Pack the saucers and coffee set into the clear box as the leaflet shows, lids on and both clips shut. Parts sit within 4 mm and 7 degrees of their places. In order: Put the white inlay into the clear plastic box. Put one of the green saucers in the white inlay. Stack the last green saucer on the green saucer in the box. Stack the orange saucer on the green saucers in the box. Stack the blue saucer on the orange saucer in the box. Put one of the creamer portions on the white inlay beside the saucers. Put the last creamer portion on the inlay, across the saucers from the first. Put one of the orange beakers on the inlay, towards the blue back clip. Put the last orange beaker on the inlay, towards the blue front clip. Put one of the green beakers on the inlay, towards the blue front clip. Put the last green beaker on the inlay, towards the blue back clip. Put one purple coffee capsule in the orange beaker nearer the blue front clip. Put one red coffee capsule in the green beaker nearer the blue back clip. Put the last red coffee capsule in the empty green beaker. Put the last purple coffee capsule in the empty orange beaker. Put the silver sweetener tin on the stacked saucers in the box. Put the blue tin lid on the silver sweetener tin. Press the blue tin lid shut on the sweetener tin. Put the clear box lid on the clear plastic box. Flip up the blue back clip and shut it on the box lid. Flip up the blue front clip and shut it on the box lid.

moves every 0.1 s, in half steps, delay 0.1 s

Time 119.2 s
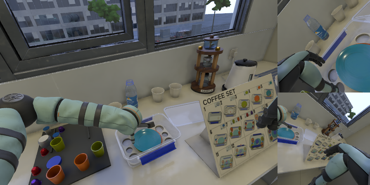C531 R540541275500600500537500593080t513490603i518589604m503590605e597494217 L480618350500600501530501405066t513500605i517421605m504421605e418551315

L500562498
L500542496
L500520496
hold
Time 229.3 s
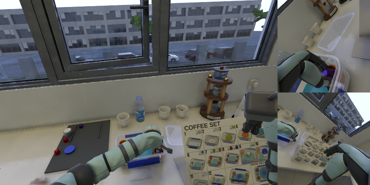C526 R545547287500600500538500593080t513490603i518589604m503590605e598497223 L518645373499600502464502407024t512481605i518444606m503444605e447604311

Lt501502500i500497500m500497500
Lt500503500i500497500m500497500
Lt500501500i500496500
L498492498m500498500
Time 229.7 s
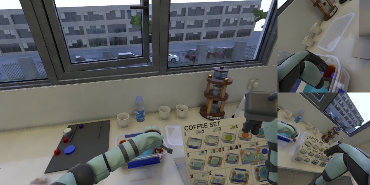C526 R545547287500600500538500593080t513490603i518589604m503590605e598497223 L518645374499600502464502407030t512483605i518441606m503441605e447604311

L496468498t500499500i500499500
L488446499500498500500t500499500
L454446504500492500500t500499500
L418458508500488500500
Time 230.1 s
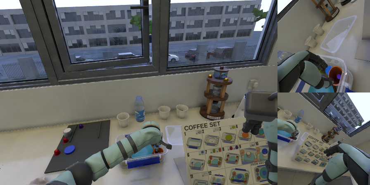C526 R545547287500600500538500593080t513490603i518589604m503590605e598497223 L514636374499600502467502406030t513482605i518440606m503440605e443602312

L398472510500484500500
L392484513498482500500
L390490513498482500500
L390490513500484500500
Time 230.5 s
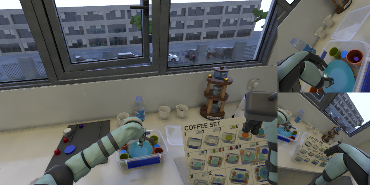C526 R545546288500600500538500593080t513490603i518589604m503590605e598497223 L491632376499600501479501402030t513482605i518440606m503440605e427603309

L392488511500484500500
L392486511500482500500
L394488511498482500500e433480483
L394490513498482500500
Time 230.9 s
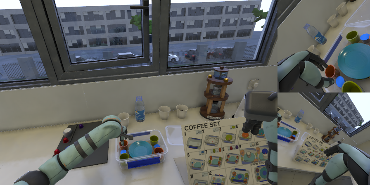C526 R545546288500600500538500593080t513490603i518589604m503590605e598497223 L467630378500600501492501400030t513482605i518440606m503440605e411600304

L392494513500482502500
L392498511500484502500
L392502511500484500500
L394506511500482500500
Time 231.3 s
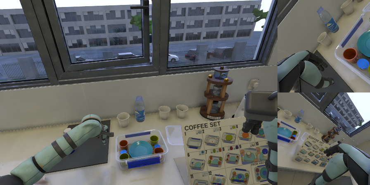C526 R545546288500600500538500593080t513490603i518589604m503590605e598497223 L443630380500600501505501400030t513482605i518440606m503440605e398596298

L394510511500482500500
L394514511500482500500
L396518511500482502500
L396520511500482502500
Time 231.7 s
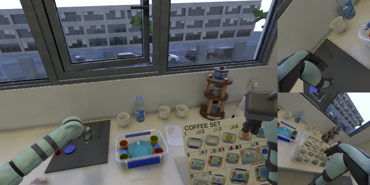C526 R545546288500600500538500593080t513490603i518589604m503590605e599497223 L420634382500600500518500402030t513482605i518440606m503440605e390593292

L396520511500484500500
L396520511500484500500
L396520511500482502500
L396518511500482502500
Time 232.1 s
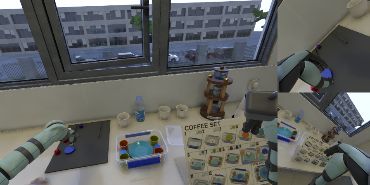C526 R545546288500600500538500593080t513490603i518589604m503590605e599497223 L396640384500600499531499405030t513482605i518440606m503440605e387591289

L396520511502482502500
L402520508502484500500
L420514508500486500500
L442508507500490502500
